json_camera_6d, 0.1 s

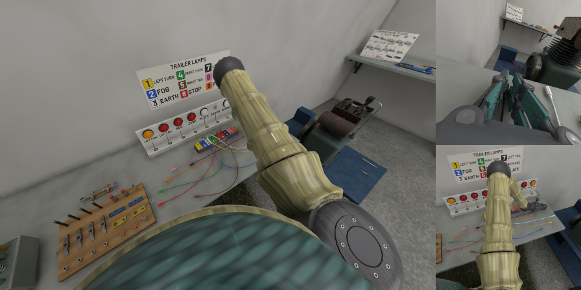R 374 -177 1102, 78 -16 60, 55 63 -55, 11. Base. Head -26 49. Camera 745, 0 -66 -75
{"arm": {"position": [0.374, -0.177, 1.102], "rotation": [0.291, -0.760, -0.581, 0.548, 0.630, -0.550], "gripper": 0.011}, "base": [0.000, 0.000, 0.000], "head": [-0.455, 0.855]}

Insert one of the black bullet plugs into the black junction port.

{"arm": {"position": [0.373, -0.180, 1.097], "rotation": [0.292, -0.762, -0.578, 0.548, 0.629, -0.552], "gripper": 0.000}, "base": [0.000, 0.000, 0.000], "head": [-0.452, 0.855]}
